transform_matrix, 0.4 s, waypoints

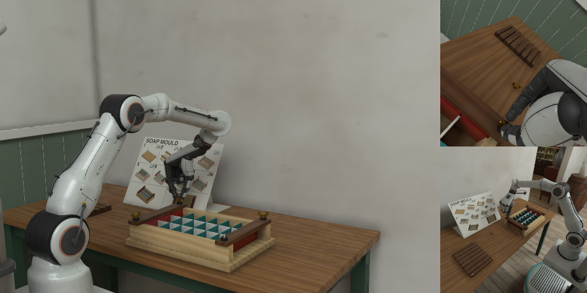R 647 111 123, -1 3 -100, -15 99 4, 0, tips 22 52 177, 23 82 179, 9 62 106, -14 57 94, -31 55 84. Base. Camera -618 -958 558, 81 57 -16, 57 -82 -2
matrix: -0.988 -0.153 -0.011 0.647 -0.154 0.988 0.034 0.111 0.005 0.036 -0.999 0.123; gripper: 0.000; thumb: 0.022 0.052 0.177; index: 0.023 0.082 0.179; middle: 0.009 0.062 0.106; ring: -0.014 0.057 0.094; little: -0.031 0.055 0.084
base: 0.000 0.000 0.000

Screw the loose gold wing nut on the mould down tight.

matrix: -0.992 0.127 0.002 0.647 0.127 0.991 0.037 0.111 0.003 0.037 -0.999 0.119; thumb: 0.021 0.052 0.177; index: 0.022 0.081 0.178; ring: -0.014 0.057 0.093; little: -0.030 0.055 0.084
